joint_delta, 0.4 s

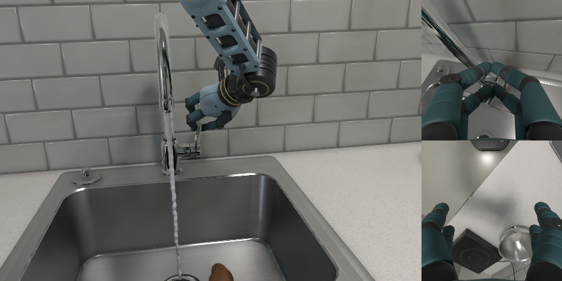R joints 117 10 -94 77 115 -97 -23, 459 14 367, 0 0 -100, 0 100 0, 112, tips 19 -66 131, 19 66 131, -19 66 131, -19 -66 131. L joints -49 111 6 87 -141 58 14, 438 704 138, 19 81 -55, 87 -40 -28, 0, tips 19 5 131, 19 -7 131, -19 -6 130, -19 7 132. Torso joints 840. Camera -117 206 354, 72 60 -34, 63 -78 -3

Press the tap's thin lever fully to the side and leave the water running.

R501502501504500500501500 L510487496523487517506500t500497499i500504498m500505498r500494497
